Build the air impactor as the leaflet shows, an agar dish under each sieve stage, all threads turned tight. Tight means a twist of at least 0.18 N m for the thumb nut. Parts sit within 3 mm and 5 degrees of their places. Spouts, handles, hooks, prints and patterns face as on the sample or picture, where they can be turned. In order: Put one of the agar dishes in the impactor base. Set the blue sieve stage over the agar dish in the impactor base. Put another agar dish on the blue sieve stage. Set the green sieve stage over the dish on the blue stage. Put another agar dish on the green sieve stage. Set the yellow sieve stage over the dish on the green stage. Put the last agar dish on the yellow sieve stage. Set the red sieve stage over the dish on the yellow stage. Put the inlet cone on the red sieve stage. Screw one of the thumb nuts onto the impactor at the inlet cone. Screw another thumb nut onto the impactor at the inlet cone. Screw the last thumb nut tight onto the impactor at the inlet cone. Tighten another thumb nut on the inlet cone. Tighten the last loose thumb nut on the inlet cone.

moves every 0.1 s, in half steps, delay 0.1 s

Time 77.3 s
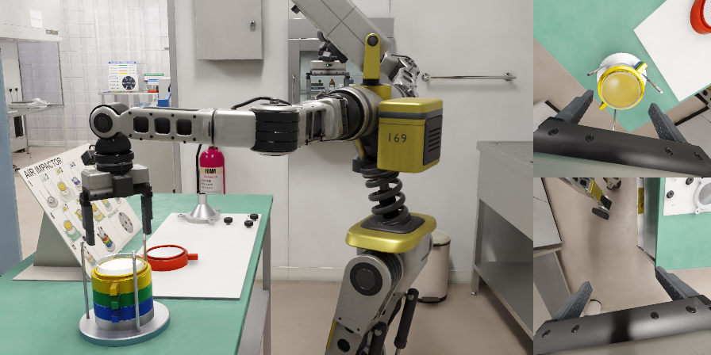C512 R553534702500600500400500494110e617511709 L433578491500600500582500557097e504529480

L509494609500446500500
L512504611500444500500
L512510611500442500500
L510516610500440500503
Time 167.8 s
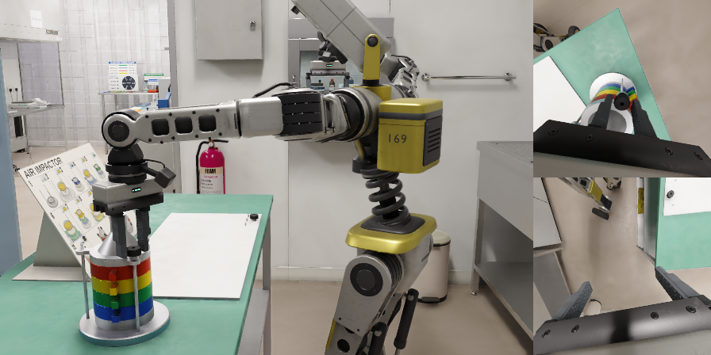C512 R553534702500600500400500494110e617511709 L442582475500600500439500421033e514522477

L500500500500434500500
L500500500500476500500
hold
L500500500500500500481
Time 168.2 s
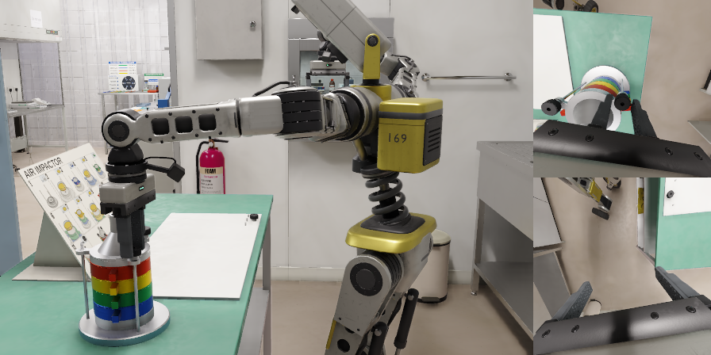C512 R553534702500600500400500494110e617511709 L442582475500600500475500403033e514522477

hold
hold
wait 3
L500500500500546500500
L500500500500594500500e501508498
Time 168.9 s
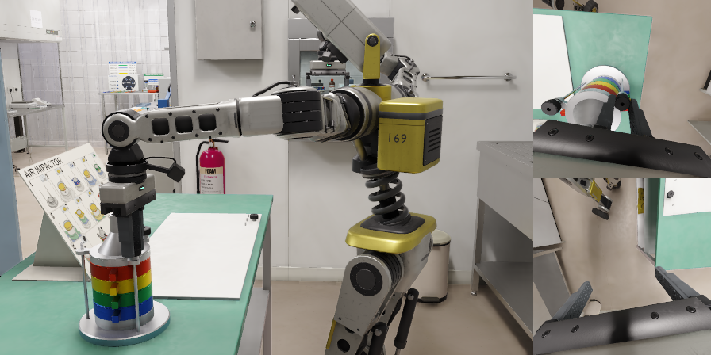C512 R553534702500600500400500494110e617511709 L442582475500600500475500403024e514522477

L500500500501612498500
L500500500501612498500
L500500500503612500500
L498500499501612498500e498510499
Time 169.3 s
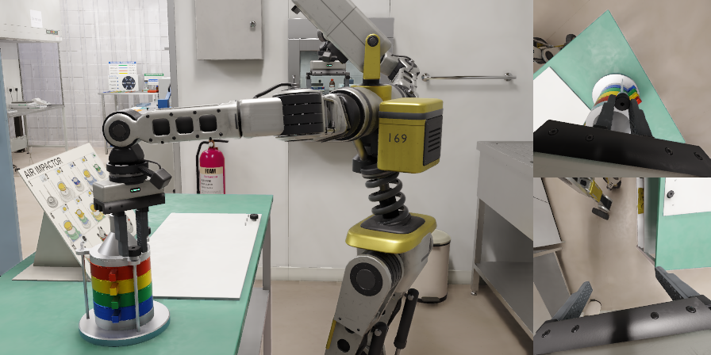C512 R553534702500600500400500494110e617511709 L442582475500600499416500446024e514522477

L498500499501612498500
L498500499501612498500
L498500499503614497500
L497500497503614497500e496504502
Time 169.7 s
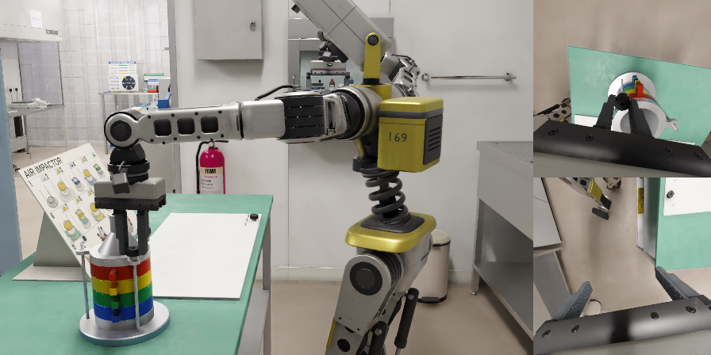C512 R553534702500600500400500494110e617511710 L443582475499600499403499526024e515523477

L497500497501612498500
L496500499501612498500
L496500499501612498500e494508501
L496500499501612498500
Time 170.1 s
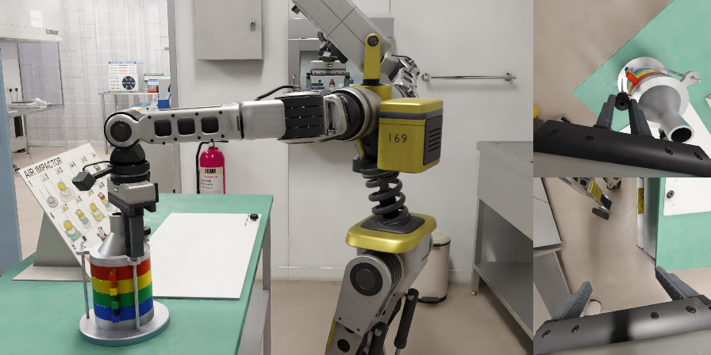C512 R553534702500600500400500494110e617511709 L443582475500600500455500589024e515523477

L496500499501614498500
L494500501501614498500
L496500502501612498500e494510501
L496500502501612498500
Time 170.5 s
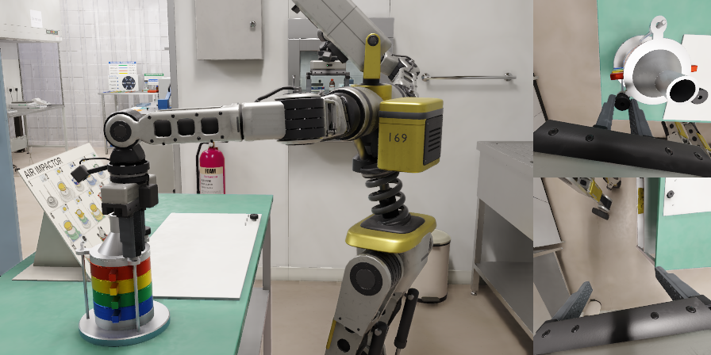C512 R553534702500600500400500494110e617511709 L443582475500600500536500593024e515524477

L496500502501614498500
L496500502501614498500
L497500503501612498500e494506501
L497502503501612498500
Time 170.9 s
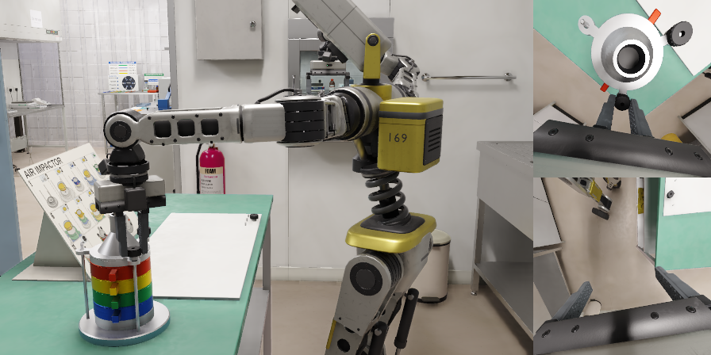C512 R553534702500600500400500494110e617511709 L443582475499600500593501536024e515525477

L497502503501614498500
L497502503500614497500
L497502503500614497500e496504502
L500502503500612497500
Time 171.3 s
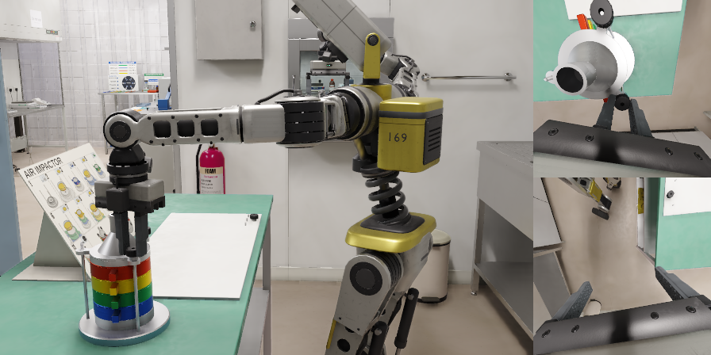C512 R553534702500600500400500494110e617511710 L442582475499600500589501455024e515525477

L500502503500612497500
L500502503500606497510e497506500
L500502503500568497509
hold
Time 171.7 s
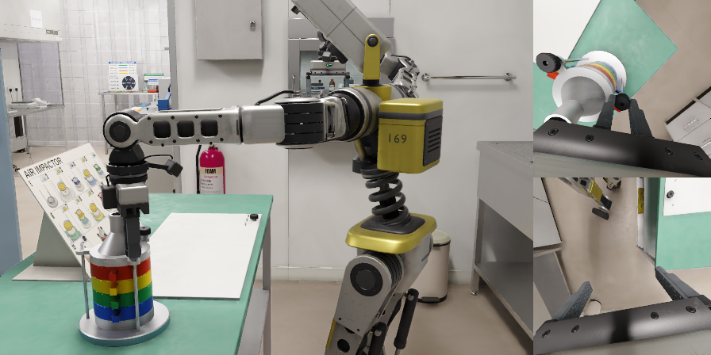C512 R553534702500600500400500494110e617511709 L442582475499600500528501404030e515526477

hold
L500498500500492500500
L498498499500458500500
L500500500500422500500
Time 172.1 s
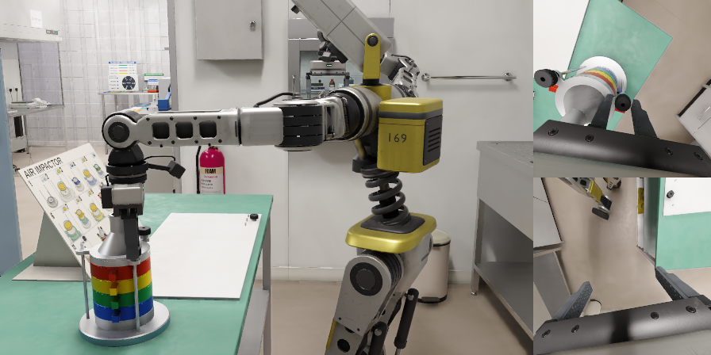C512 R553534702500600500400500494110e617511710 L442582475500600500519500402033e514526477

L500500500500404500500
L500500500498400499500e500502500
L501500498498400499500
L500500500499400502500
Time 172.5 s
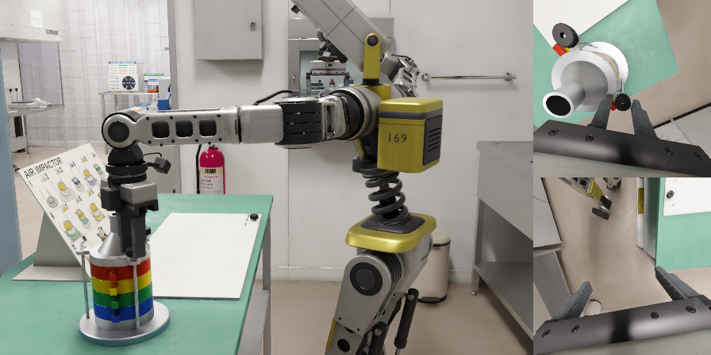C512 R553534702500600500400500494110e617511710 L442582475501600500581500441033e514526477

L500500500499398502500
L500500500500400500500e500504500
L500500500500400500500
L500500500500400500500
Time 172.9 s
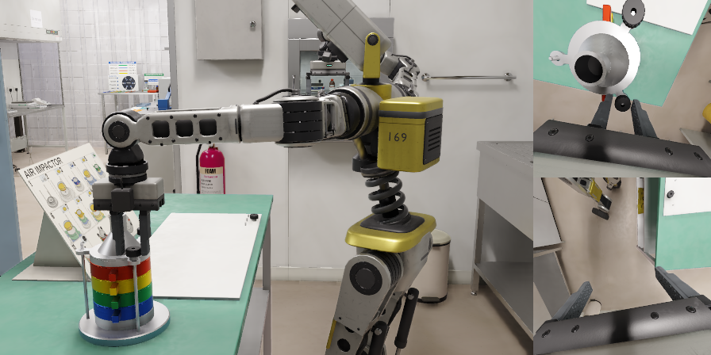C512 R553534702500600500400500494110e617511710 L442582475500600500600500502033e514525477

L500498500497400500500
L501500498498400499500
L500500500500400500500e503502500
L500500500499398502500
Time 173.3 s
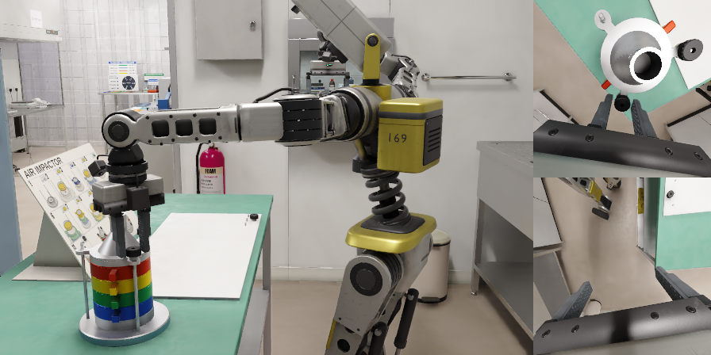C512 R553534702500600500400500494110e617511709 L442582475501600500565500576033e514525477

L500500500499400502500
L500500500500406500500
L500500500500440500500
L500500500
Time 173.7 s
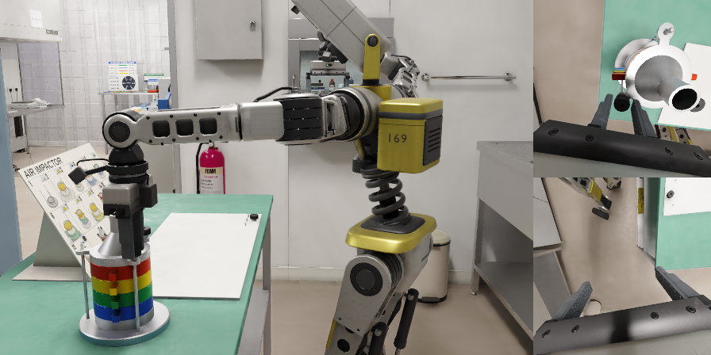C512 R553534702500600500400500494110e617511709 L442582475500600500508500600033e514524477

Le501510498
L500500500500500500481
hold
L500500500
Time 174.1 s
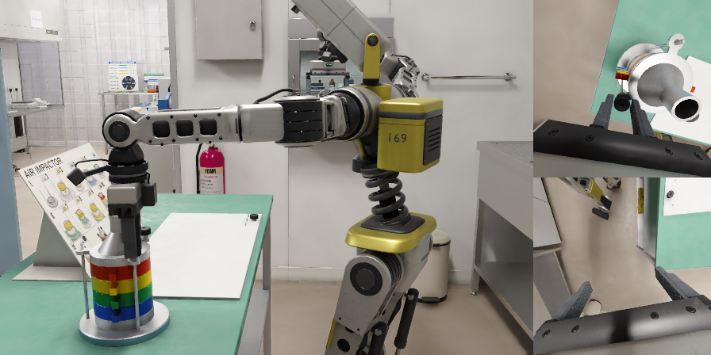C512 R553534702500600500400500494110e617511709 L442582475500600500498500600024e514525477

hold
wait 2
L500500500500542500508
L500500500500584500500
L500500500500600500500
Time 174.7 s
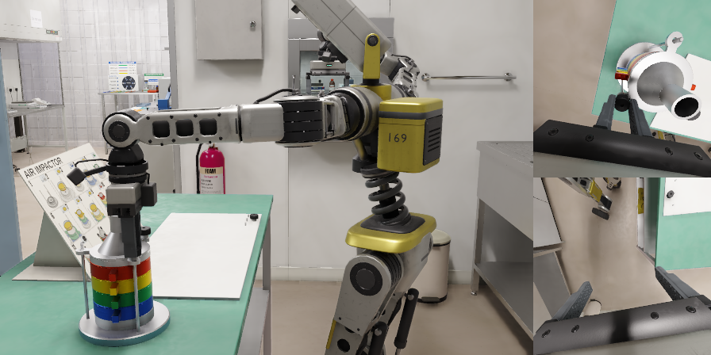C512 R553534702500600500400500494110e617511710 L442582475500600500519500598025e514525477

L500500500500600500500
L500500500501600498500e500506500
L500500500501600498500
L500500500501600498500
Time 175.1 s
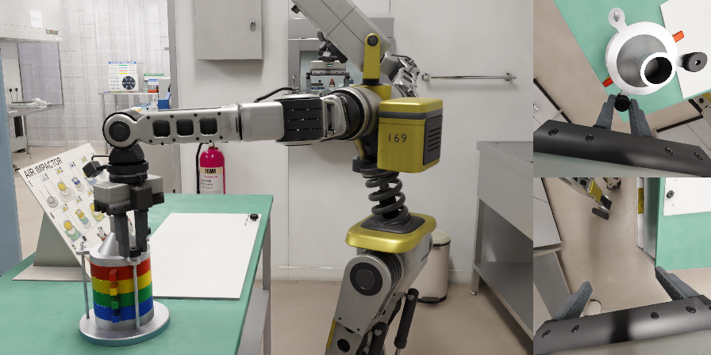C512 R553534702500600500400500494110e617511710 L442582475500600500574500567025e515525477

L498500499501600498500
L498500499501600498500e500508500
L498500499501600498500
L498500499501600498500
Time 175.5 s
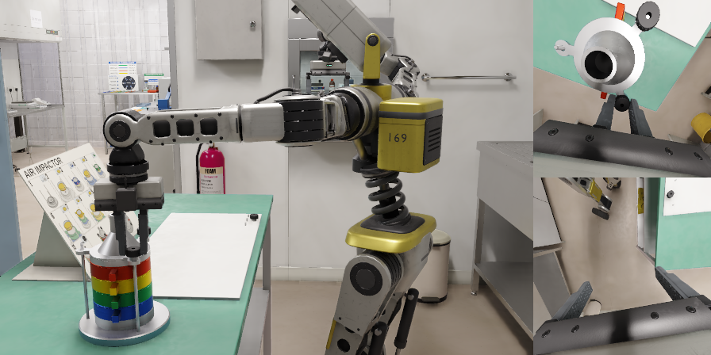C512 R553534702500600500400500494110e617511710 L443582475500600500600500499025e515525477

L498500499501600498500
L498500499501602498500e497506500
L498502499500602500500
L498502499500600500500
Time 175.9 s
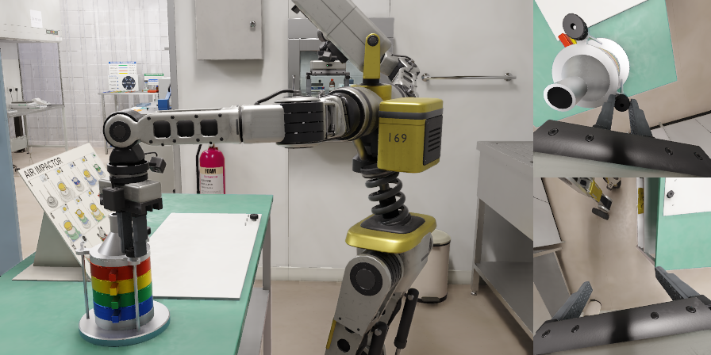C512 R553534702500600500400500494110e617511710 L443582475500600500566500425025e515526477

L498502499500592500510
L497502500500560500509
hold
hold
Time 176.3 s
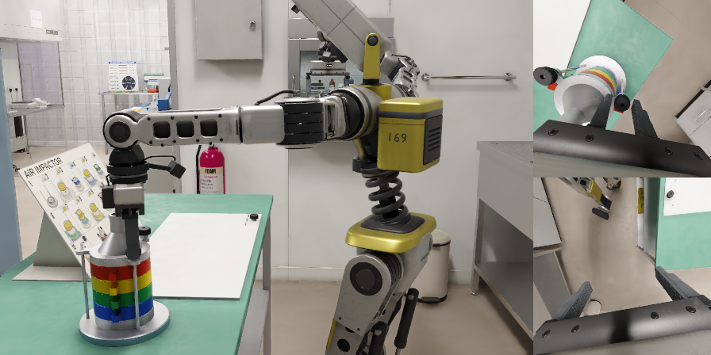C512 R553534702500600500400500494110e617511710 L442583475500600500519500402034e515526477

hold
hold
L500476500
L500448500e497504500
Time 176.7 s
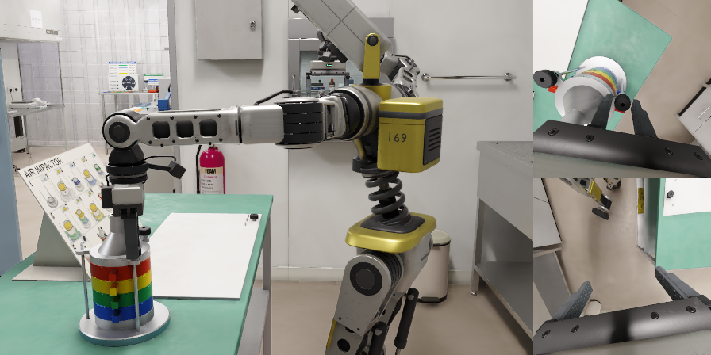C512 R553534702500600500400500494110e617511710 L442581475500600500518500402034e515525477

L502420504500498500500
L503408515500492500500
L514434548500474500500
L523468584500454500500
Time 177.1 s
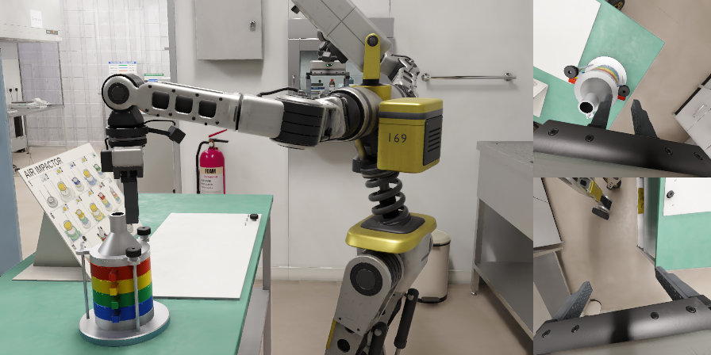C512 R553534702500600500400500494110e617511709 L444564480500600500526500403034e514525477

L529490602500444500500e515486497
L531502606501440498500
L533506608501440498500
L531506609501440498500
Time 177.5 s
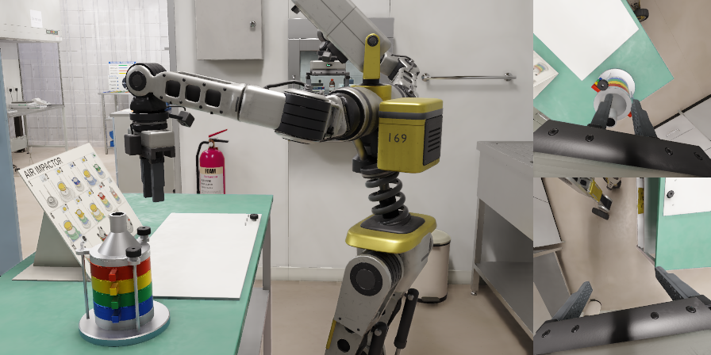C512 R553534702500600500400500494110e617511709 L450563502500600499564500423034e516523477

L531508609500440500500
L531512609500440500500
L531516606501440498500
L530522605503440500500
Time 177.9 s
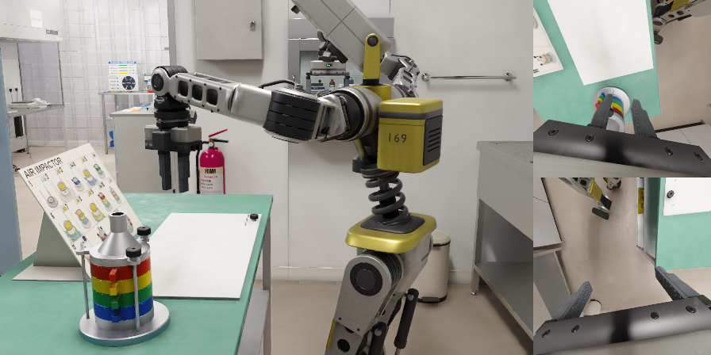C512 R553534702500600500400500494110e617511709 L456565525500600499591500458034e510523479

L529530602502440501500
L531534601500440500500
L529534602500438500500
L529534602500438500500
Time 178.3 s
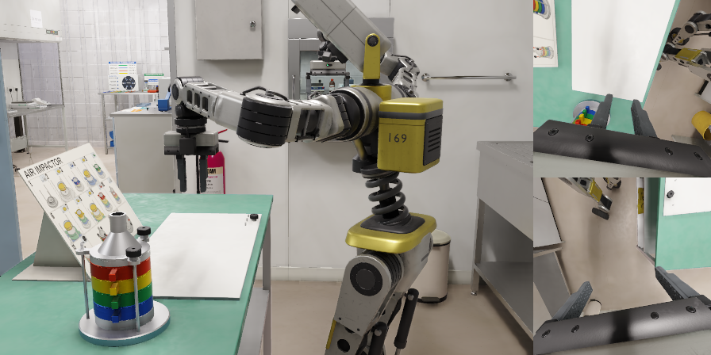C512 R553534702500600500400500494110e617511709 L463572547500600499600500501034e496527484

L529534602502440501500
L529534600502440501500
L529534600500440500500e425538575
L529534600500440500503
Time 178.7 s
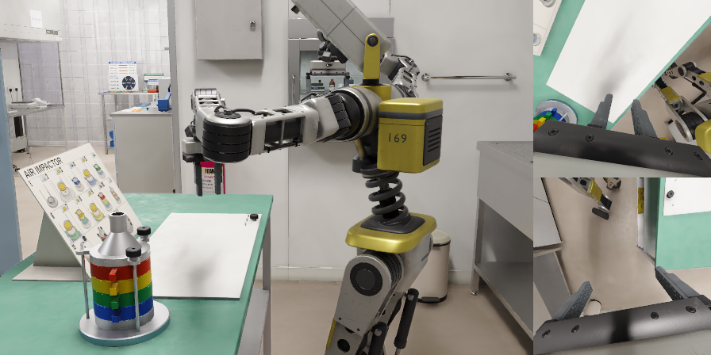C512 R553534702500600500400500494110e617511709 L468579566500600500592500539034e483534494

L528532601502440501500
L531534601500440500500
L531534601500440500500
L529534600502438501500
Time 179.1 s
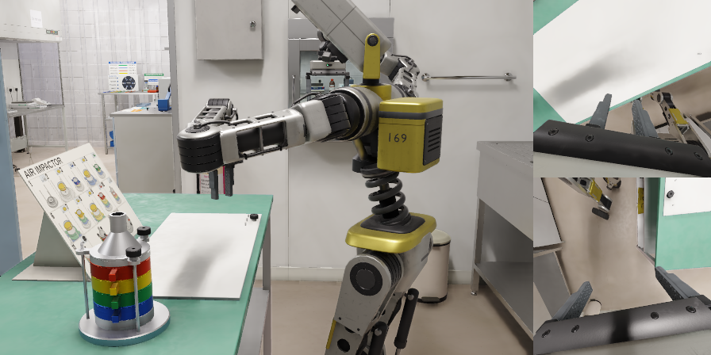C512 R553534702500600500400500494110e617511709 L474586588500600499567500574037e469543515

L529534600502440501500
L531534601500440500500
L529534602500440500500
L529534602502440501500
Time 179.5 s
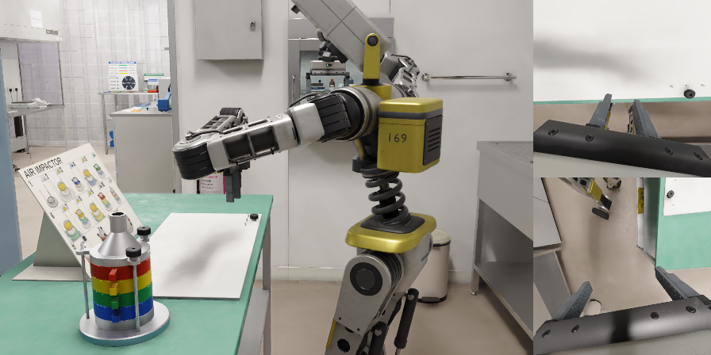C512 R553534702500600500400500494110e617511709 L480593610501600499528500596037e463551539

L531534601502440501500
L529534600502440501500
L529534600502442501500
L529534600502442501500
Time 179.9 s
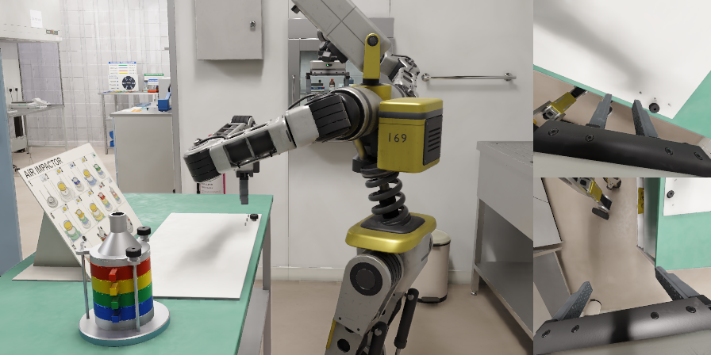C512 R553534702500600500400500494110e617511709 L486601632500600500484500599037e466558561

L527532593502446501500
L523530579502454501500
L517528558500468500500
L509524539500482500500
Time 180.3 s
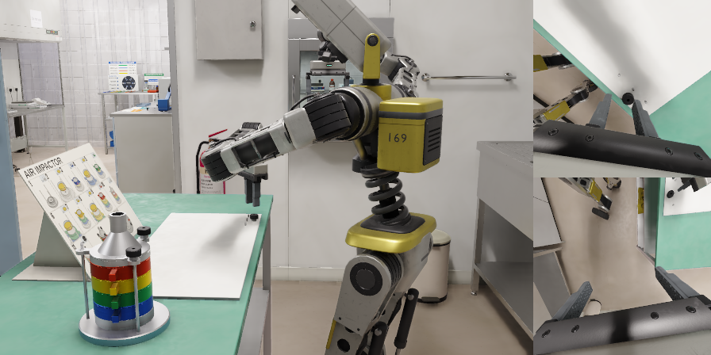C512 R553534702500600500400500494110e617511709 L492608651500600499449500586037e474561580

L503514518
L499504504503498500500
L498500499
hold
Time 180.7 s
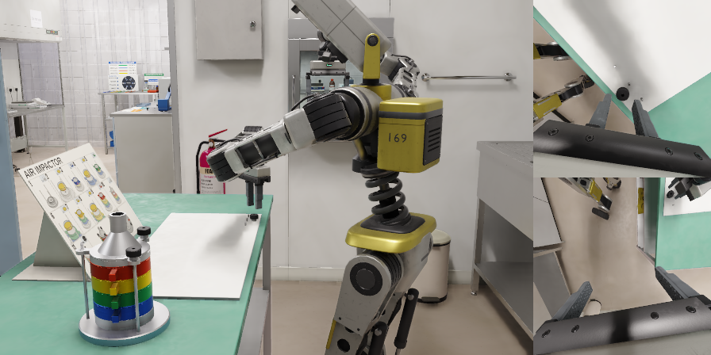C512 R553534702500600500400500494110e617511709 L493610654500600500445500583037e477562584

hold
hold
L500500500
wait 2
L500514500
L499526502
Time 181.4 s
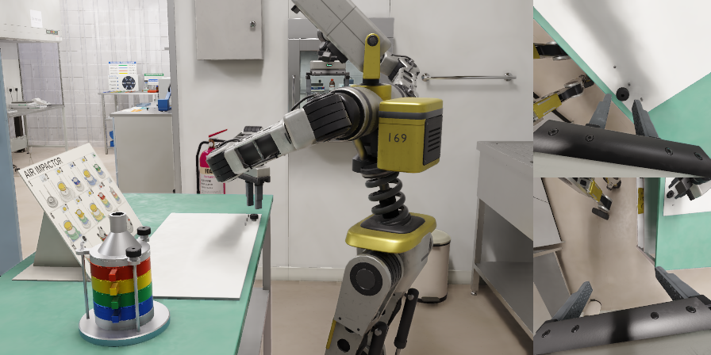C512 R553534702500600500400500494110e617511710 L493610654500600500445500583037e477563584

L499530502
L500526503
L500522500
L500520500
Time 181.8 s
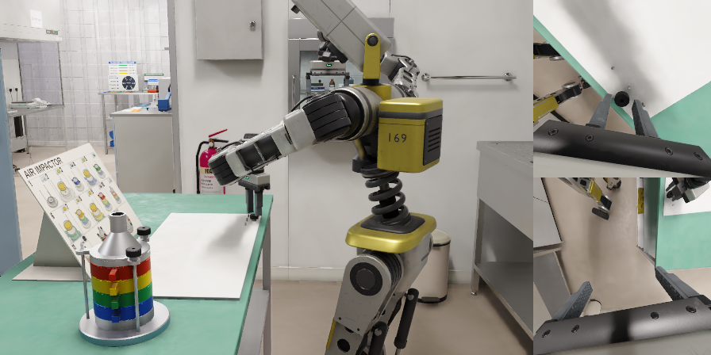C512 R553534702500600500400500494110e617511710 L493617655500600500445500583037e478565584

hold
L500504500
hold
L500500500500500500477
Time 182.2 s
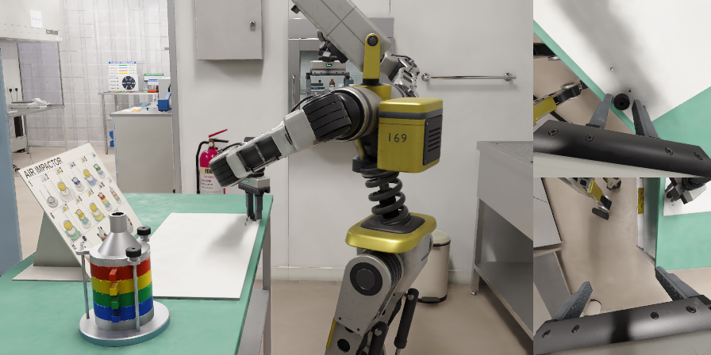C512 R553534702500600500400500494110e617511709 L492619655500600500445500583037e479566584

hold
hold
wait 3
L498476493500498500500
L493454484500494500500
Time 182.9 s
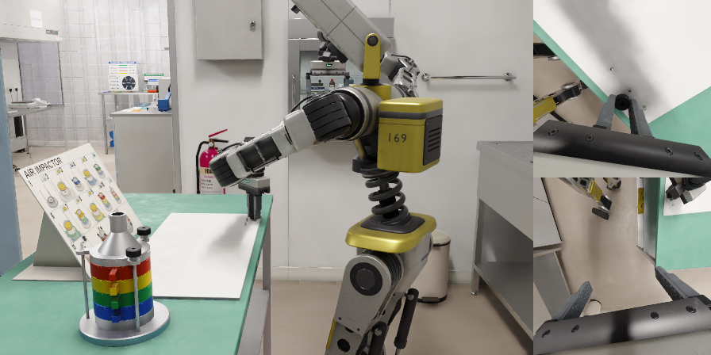C512 R553534702500600500400500494110e617511709 L492619655500600500445500583024e479566584

L477448455500482500500
L463454425500472500500
L455462408498474499500
L453468404498480499500
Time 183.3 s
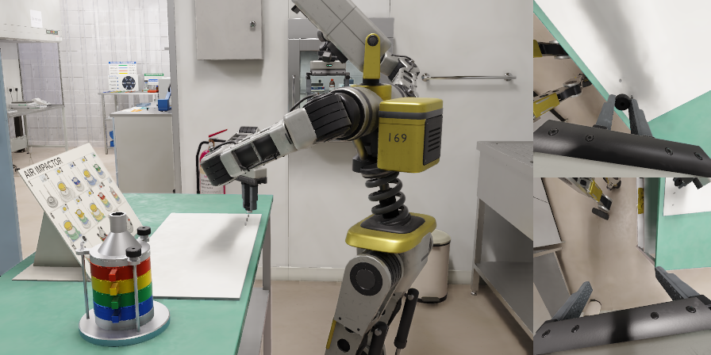C512 R553534702500600500400500494110e617511710 L488609645500600501435499576024e473563575

L451470402497484500500
L452472401498486499500
L452472401498484499500
L451472402500482500500
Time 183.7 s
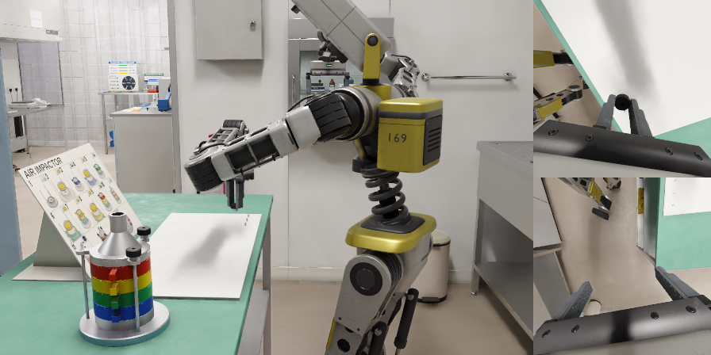C512 R553534702500600500400500494110e617511710 L478602624500600500426500567024e467561554

L453470404500478500500
L453470404498476499500
L451470402497472500500
L452472401497468500500e516458402
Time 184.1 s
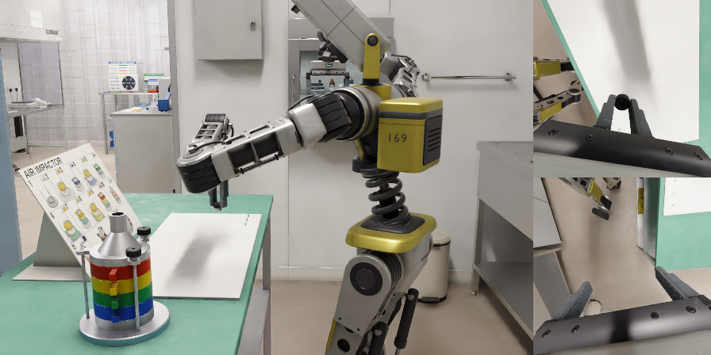C512 R553534702500600500400500494110e617511710 L468595603500600501416500554024e466556532

L454472402500466500500
L453470404500464500500
L453470406500462500500
L453472406500462500500
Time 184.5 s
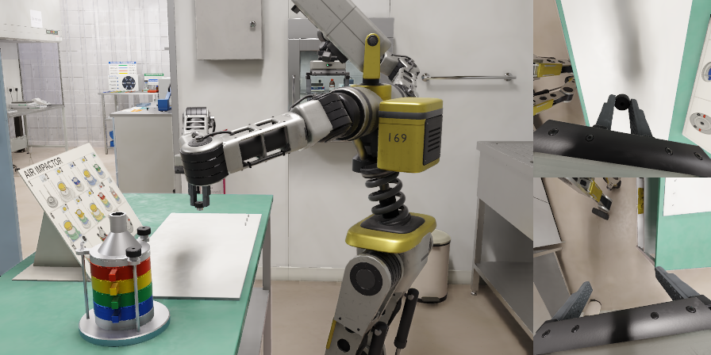C512 R553534702500600500400500494110e617511710 L458589581500600500405500532024e472547512

L455472408498462499500
L456472409498462499500
L456472412499462502500
L456474412499462502500
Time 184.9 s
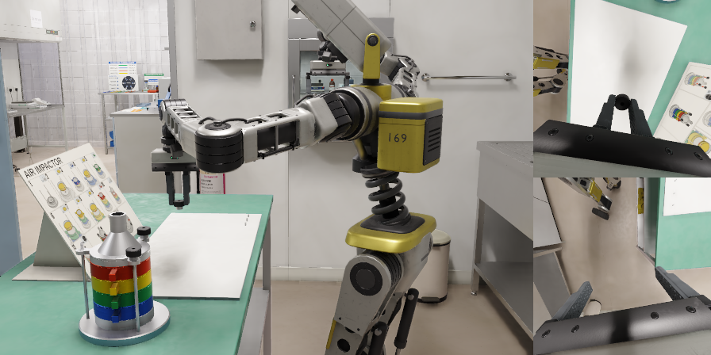C512 R553534702500600500400500494110e617511710 L447582559501600500400501500024e483536495

L456474412500462500500
L456474412500460500500
L456474412500460500500
L458474413497462500500
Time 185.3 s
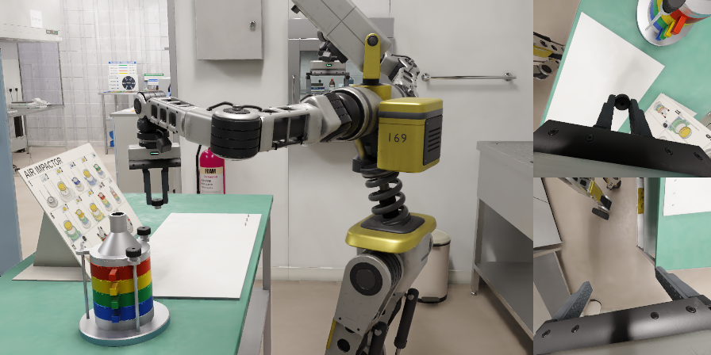C512 R553534702500600500400500494110e617511710 L439577542500600501403500474024e488531490

L458474413497462500500
L458476416499462502500
L461480421500462500500
L465486429500462500500
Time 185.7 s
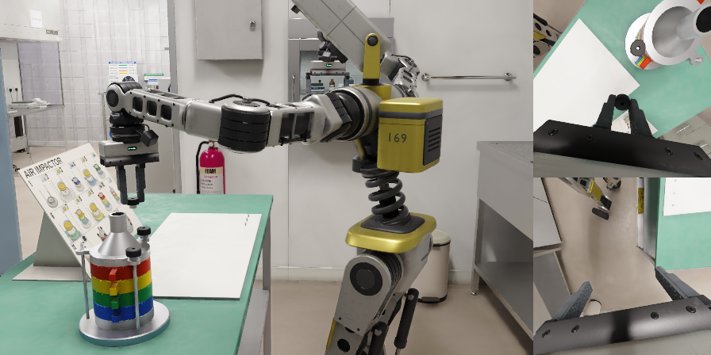C512 R553534702500600500400500494110e617511710 L429571521500600500417500445024e492528487

L467492433499462502500
L467496433497462500500
L468498435497462500500
L469500438499462502500
